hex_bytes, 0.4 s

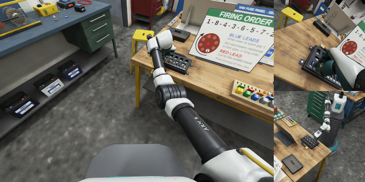R 193 468 632, 3 100 6, 54 -6 84, 0, tips 15 38 124, 16 55 125, 6 44 75, -10 40 66, -21 39 60. Base. Camera 531, 0 81 59, 100 0 0

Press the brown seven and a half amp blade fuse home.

7F57EA83B800800800FEE800800800800800800800800800800800800800800800800800800
